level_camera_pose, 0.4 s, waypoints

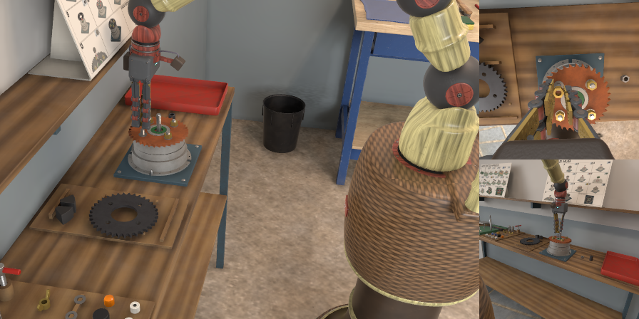R -203 653 1182, -7 100 2, 14 0 99, 16. Base. Camera 800, 3 54 84, 100 -6 0
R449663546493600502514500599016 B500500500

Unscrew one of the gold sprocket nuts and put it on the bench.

R456657558492600502514499599011
